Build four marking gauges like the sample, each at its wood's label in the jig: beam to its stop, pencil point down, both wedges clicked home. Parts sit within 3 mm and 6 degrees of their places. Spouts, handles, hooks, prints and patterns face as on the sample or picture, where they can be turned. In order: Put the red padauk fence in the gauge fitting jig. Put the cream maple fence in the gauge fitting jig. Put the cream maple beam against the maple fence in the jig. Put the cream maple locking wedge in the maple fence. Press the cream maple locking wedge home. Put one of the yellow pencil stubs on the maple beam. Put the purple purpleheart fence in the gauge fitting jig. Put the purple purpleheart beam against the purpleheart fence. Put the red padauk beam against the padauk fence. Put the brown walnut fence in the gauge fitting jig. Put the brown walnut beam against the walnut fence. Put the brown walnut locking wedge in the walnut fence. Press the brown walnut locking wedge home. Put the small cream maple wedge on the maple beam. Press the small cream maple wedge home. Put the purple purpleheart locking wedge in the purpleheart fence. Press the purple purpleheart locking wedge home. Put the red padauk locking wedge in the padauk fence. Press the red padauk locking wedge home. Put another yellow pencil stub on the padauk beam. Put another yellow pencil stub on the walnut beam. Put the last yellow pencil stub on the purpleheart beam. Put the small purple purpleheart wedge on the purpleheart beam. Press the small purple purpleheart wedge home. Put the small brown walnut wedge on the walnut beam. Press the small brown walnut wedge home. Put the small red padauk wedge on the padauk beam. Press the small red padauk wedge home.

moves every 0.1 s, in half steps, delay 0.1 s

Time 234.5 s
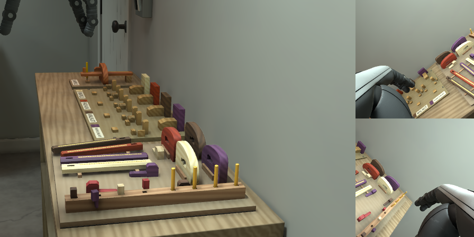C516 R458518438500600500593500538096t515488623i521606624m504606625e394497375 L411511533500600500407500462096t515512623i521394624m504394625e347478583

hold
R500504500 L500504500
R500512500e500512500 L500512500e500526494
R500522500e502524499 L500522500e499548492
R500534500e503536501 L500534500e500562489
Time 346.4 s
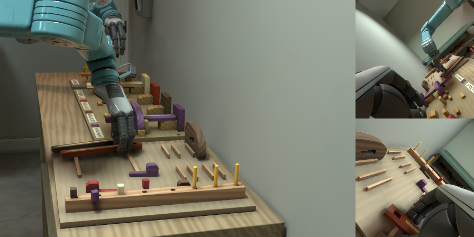C516 R475592521501600497545497411029t515524624i524569625m507569625e453519479 L458559639520585451468553579005t515463624i521444625m504443625e376550688

hold
Rt500503500i500498500m500498500
Rt500505500i500496500m500496500
Rm500496500
R499506503t500504500i500495500m500496500
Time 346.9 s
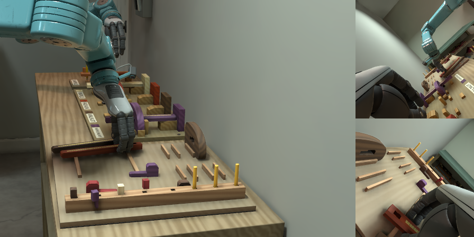C516 R476592521502600497545497411023t516528624i524568625m507566625e453519479 L458559639520585451468553579005t515463624i521444625m504443625e376550688

R499506503t500504500i500495500m500496500
Rt500504500i500494500m500496500
Rt500504500i500493499m500498500
Rt499499500i500492499m500501500
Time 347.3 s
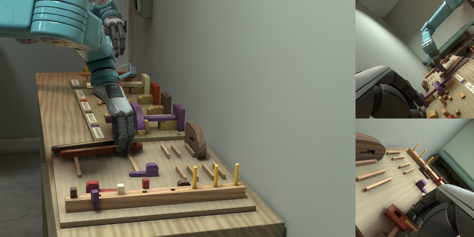C516 R476592521502600497544496410018t516531625i524566626m507563625e453519479 L458559639520585451468553579005t515463624i521444625m504443625e376550688

Ri500492499
Ri500492499
Ri499491499
Ri499490499
Ri499489499
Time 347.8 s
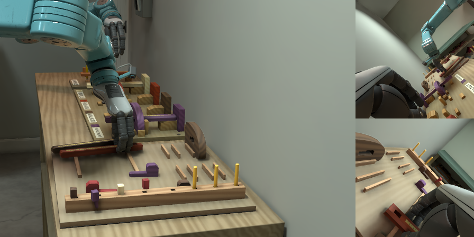C516 R476592521502600497544496410019t515530625i525564627m507564625e453519479 L458559639521585451468553579005t515463624i521444625m504443625e376550688

Ri499488498
Rt500502500i499490498m500499500
Rt501508498i498490496m500497499
Rt501514496i498488496m499494498
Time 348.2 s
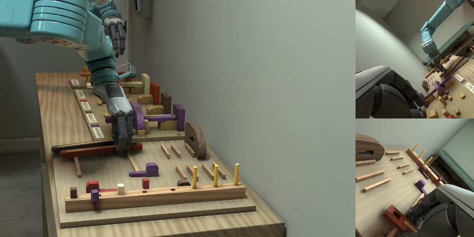C516 R476592521502600496544496410018t515530625i525562628m507563625e453519479 L458559639521585451468553579005t515463624i521444625m504443625e376550688

Rt502516495i497486495m499494497
Rt502514496
hold
Rm500494498
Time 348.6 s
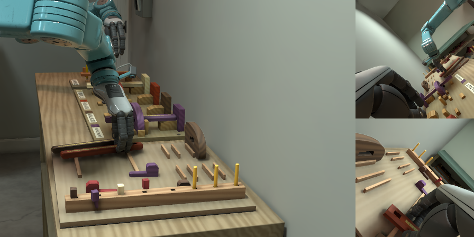C516 R476592521502600497544496410015t515532624i525562627m506562625e453519479 L458559639520585451468553579005t515463624i521444625m504443625e376550688

hold
hold
R498494505 L498500510
R497474508503496503500 L494502522
R495440515503488501500 L486502545
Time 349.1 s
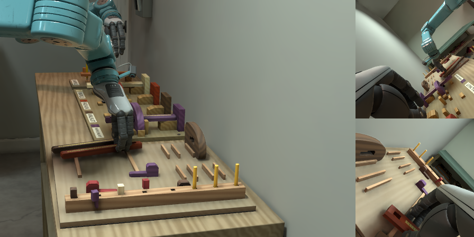C516 R476590522501600498545497411014t514532624i524560627m506562625e453518479 L458559641521585451468553578005t515463624i521444625m504443625e375550688

R492418527501478502500e495450504 L479500565
R487420547498462501500e498430522 L473498585
R482440566498448501500e501440528 L470500595
R479466578500438500500e506464534 L472500590
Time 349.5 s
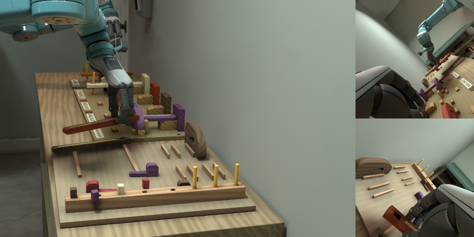C516 R473575531501600498566497425014t514532624i524560627m506562625e452506482 L453559658521585451468553578005t515463624i521444625m504443625e371548691

R475486586500430500500e509482537 L477500575
R475498591498428501500e512490540 L483502553
R476500592498426501500e511494537 L490502534
R475500591501426502500e508498534 L494500518
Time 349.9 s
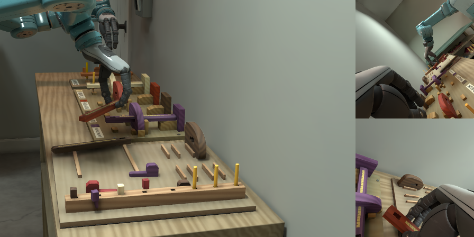C516 R468573549502600497594497467014t514532624i524560627m506562625e454503490 L449559670521585451468553578005t515463624i521444625m504443625e369546692

R474502589501428502500e507508527
R472502590500428500500e508506529
R472500590500428500500e506502526
R466500586500426500500e504502524
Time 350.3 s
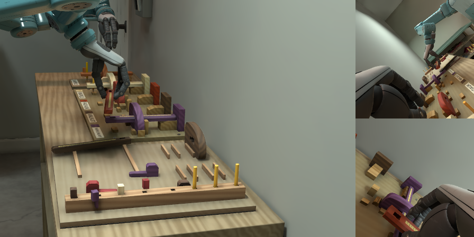C516 R462573568503600498598497519014t514532624i524560627m506562625e456504497 L448559670520585451468553579005t515463624i521444625m504443625e369546693

R460498582502426499500e503500518
R450500577503428501500e503502523
R444502573501428502500e504502524
R441502570500426500500e502500530
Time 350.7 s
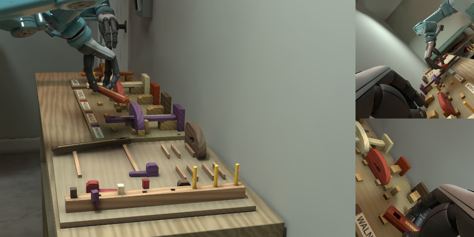C516 R452573584504600499575498566014t514532624i524560627m506562625e457504502 L448559670520585451468553579005t515463624i521444625m504443625e369546693

R439500571500426500500e502496532
R438498569500428500500e501496539
R438502569501428502500e500496546 L500502500
R441500570503428501500
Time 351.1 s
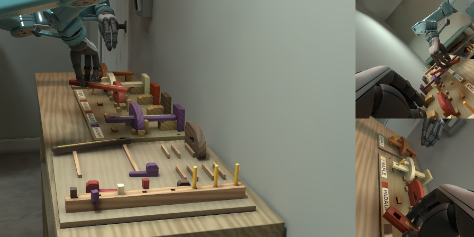C516 R439573599504600501531498595014t514532624i524560627m506562625e457503511 L448559670520585451468553579005t515463624i521444625m504443625e369545692

R441500570502428499500
R444500564500434500500
R450504556500442500500
R464516543503456501500
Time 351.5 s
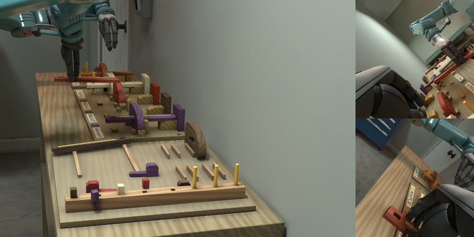C516 R427574612503600502485498599014t514532624i524560627m506562625e455501524 L448559670520585451468553579005t515463624i521444625m504443625e369546692

R476532530503468501500t504515495i498488496
R489550515500482500500e502530525
R496560506
R498552501
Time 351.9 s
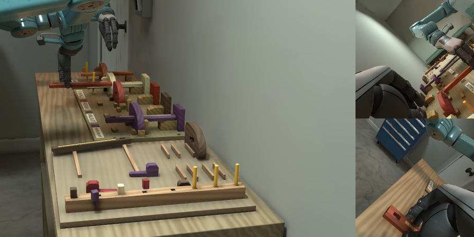C516 R424583617502600503470498595014t514531624i525560627m506562625e455508530 L449559670520585451468553579005t515463624i521444625m504443625e369546692

R499534498
R501516497
hold
hold
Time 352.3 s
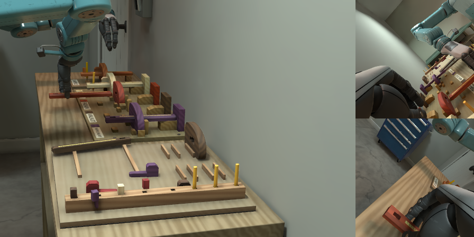C516 R424587616502600503470497595014t514531624i525560627m506562625e456511530 L449559670520585451468553579005t515463624i521444625m504443625e369546692

R500500500
hold
R502500499502504499500
R507500497504510500500
R514498496504510500500
R520498500503506501500
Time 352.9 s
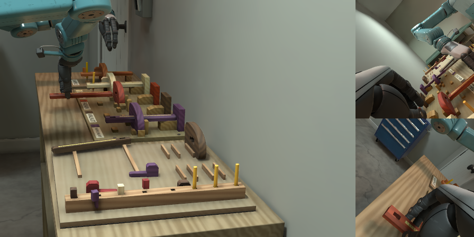C516 R425587616503600505474496596014t514531624i525560627m506562625e456512529 L448559670520585451468553579005t515463624i521444625m504443625e369546692

R519500505
R513500505e497490503
R508500503e498494505
Re499496503
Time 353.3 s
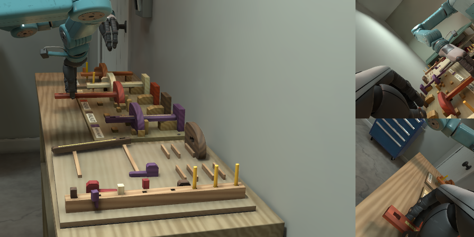C516 R428587617502600506476495597014t514531624i525560627m506562625e456511529 L449559670520585451468553579005t515463624i521444625m504443625e369546692

hold
hold
hold
R507500501
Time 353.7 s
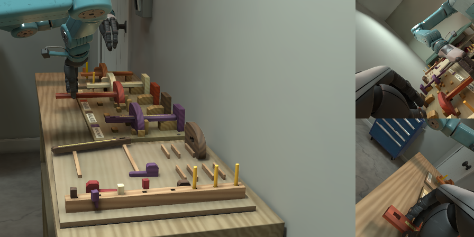C516 R429587617502600506476495597014t514531624i525560627m506562625e456511529 L448559670520585451468553579005t515463624i521444625m504443625e369546692

R515500505
R530500509
R540500514
R547500515
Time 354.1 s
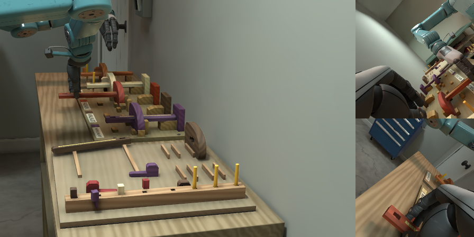C516 R433587618502600506476495597014t514531624i525560627m506562625e456512529 L448559670520585451468553579005t515463624i521444625m504443625e369546692

R549500514
R552500515
R550500516
R548500517499500498500
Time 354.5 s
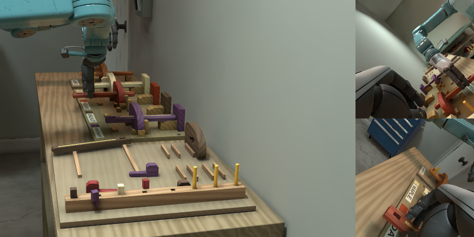C516 R443587621502600506476495597014t514531624i525560627m506562625e457517528 L449559670520585451468553579005t515463624i521444625m504443625e369546692

R546500516e498518512
R538500512e498514510
R532500508e499512507
R522500506
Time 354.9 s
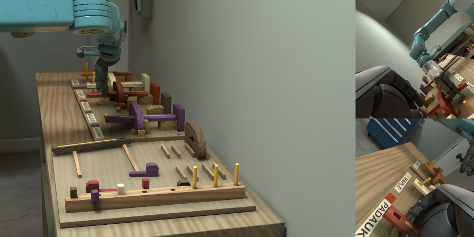C516 R452587624503600505475496597014t514531624i525560627m506562625e457521530 L449559670521585451468553579005t515463624i521444625m504443625e369546692

R513500505t503512497i498491497m500495498
R505500502t501504499i499497499m500498499
Rt500499500i500501500m500501500
R502500499t500499500i500501500m500502500
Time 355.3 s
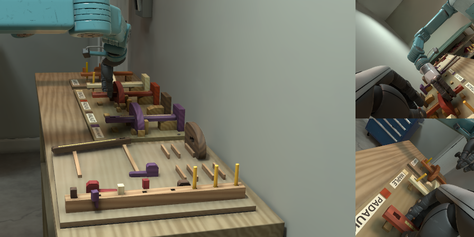C516 R454587625503600505475496597016t515530624i525560627m507562625e457522530 L448559670520585451468553579005t515463624i521444625m504443625e369546692

Rt500499500i500502500m500502500
Rt500498500i500502500m500502500
Rt500494500i499506499m500505500
Rt500495500i499508499
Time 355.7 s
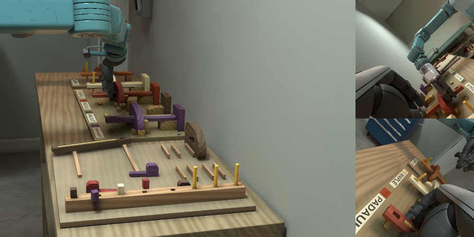C516 R454587625503600505475496597021t514528624i525563627m507565625e457522530 L449559670520585451468553579005t515463624i521444625m504443625e369546692

Rt501498500i499505499m500502500
hold
Ri500499500
Ri500499500
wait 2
R500484500
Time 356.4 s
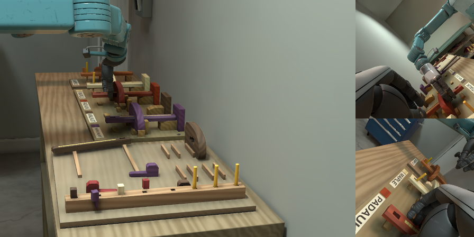C516 R454587625503600505475496597028t515525624i524568626m507568625e457522530 L449559670520585451468553579005t515463624i521444625m504443625e369546692

R500464500
R502438495500504500500
R509426485498508501500
R526438463498516501500e504450457
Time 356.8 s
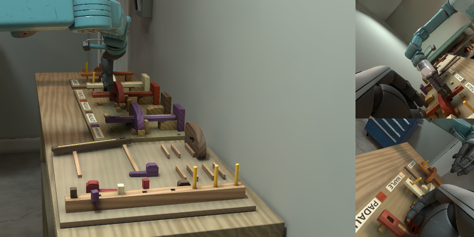C516 R455578624503600505477496597028t515525624i524568626m507568625e457516528 L449559670520585451468553579005t515463624i521444625m504443625e369546692

R540462440501526502500e505450439
R555484419501538502500
R564494404498544501500t500499500i500501500m500502501
R566500399498546501500
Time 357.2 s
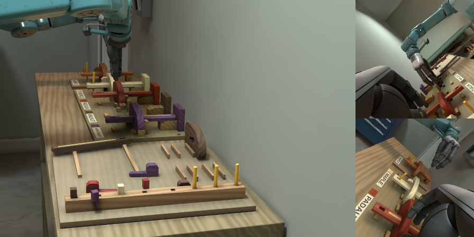C516 R464571610503600504498496600028t515525624i524568626m507568625e458506513 L449559670520585451468553578005t515463624i521444625m504443625e369546692

R568500398499546503500e489466418
R568500398499548503500
R568500398498548501500
R566502399498548501500
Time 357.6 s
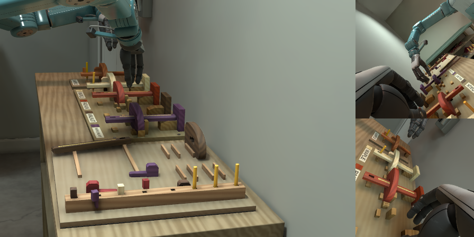C516 R478571589503600503532496595030t515524624i524569626m507569626e455501496 L448559670521585451468553578005t515463624i521444625m504443625e369545692

R569500400499546503500
R568500398501546502500
R568500398500548500500e482520436
R568500398498548501500e481516445
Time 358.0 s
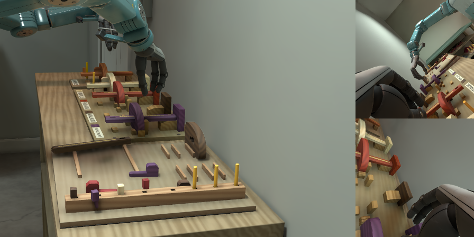C516 R492571568503600502561497579030t515524624i524569626m507569626e451502481 L449559670520585451468553578005t515463624i521444625m504443625e369545692

R568500398498546501500e480510452
R568498398500546500500e483514459
R566500399500546500500e486526462
R564504404501544502500
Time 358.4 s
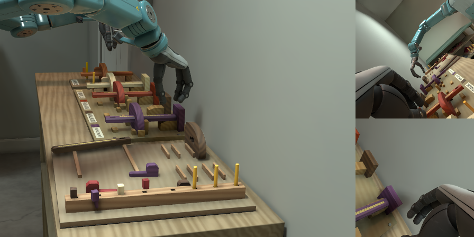C516 R506571546502600501584497554030t515524624i524569626m507569626e447506471 L448559670521585451468553579005t515463624i521444625m504443625e369546692

R559510413501540502500
R543516437500530500500
R527522461497520499500
R512516482
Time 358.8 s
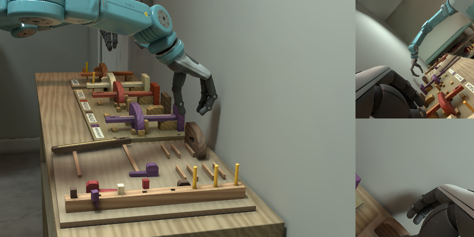C516 R517574531502600501595498531030t515524624i524569626m507569626e446509468 L448559670521585451468553579005t515463624i521444625m504443625e369546692

R504506494500502500500
R500500500
hold
hold
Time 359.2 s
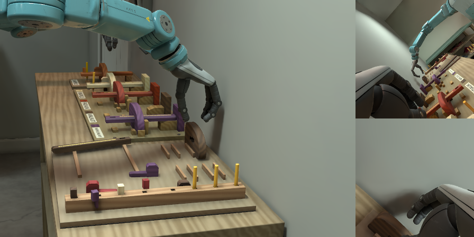C516 R518575529502600501596498528030t515524624i524569626m507569626e446510468 L449559670520585451468553579005t515463624i521444625m504443625e369546692

hold
R501508502
R501518502
R501532502
R500540500
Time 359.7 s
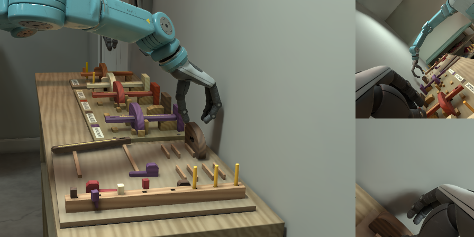C516 R518578529502600501596498529030t515524624i524569626m507569626e447511469 L449559670520585451468553579005t515463624i521444625m504443625e369546692

R500534500e505504507
R500524500e505504507
R500510500e501500502
Re500500500
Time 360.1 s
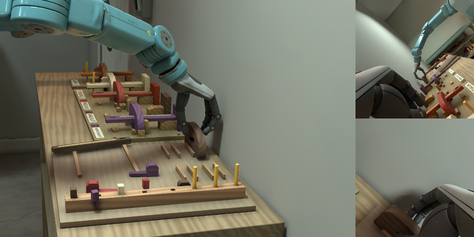C516 R518584529502600501596498529030t515524624i524569626m507569626e448513470 L449559670520585451468553579005t515463624i521444625m504443625e369546692

R500502500
Rt500503500i500496500m500496500
Rt500505500i500493500m500494500
Rt500505500m500494500
